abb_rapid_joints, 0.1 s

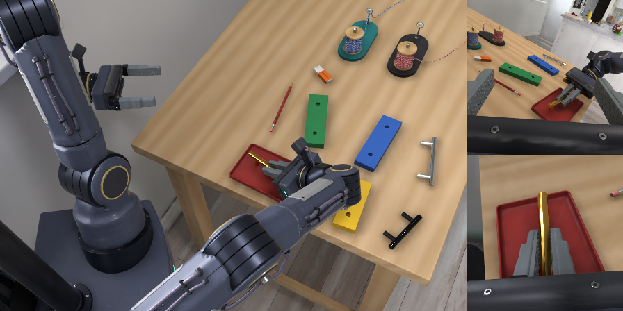R joints -32 81 -3 50 44 76 64, 420 270 34, -57 62 -53, 74 67 0, 12. L joints 52 -4 -65 137 63 104 33, 183 399 225, 100 -6 -7, -4 -97 22, 110. Torso joints 486. Camera 367 -342 977, -3 57 -82, 99 -9 -9
T_ROB_R: MoveAbsJ [-32.4,81.2,-2.6,49.9,44.3,75.5,64.1], vmax, fine, tool0;
T_ROB_R: g_MoveTo 11.6;
T_ROB_L: MoveAbsJ [51.5,-4.1,-65.5,137.4,62.8,103.5,33.4], vmax, fine, tool0;
T_ROB_L: g_MoveTo 110.0;
Set_torso [485.8];

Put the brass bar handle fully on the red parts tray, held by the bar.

T_ROB_R: MoveAbsJ [-32.4,81.3,-2.5,50.1,44.3,75.4,64.0], vmax, fine, tool0;
T_ROB_R: g_MoveTo 29.6;
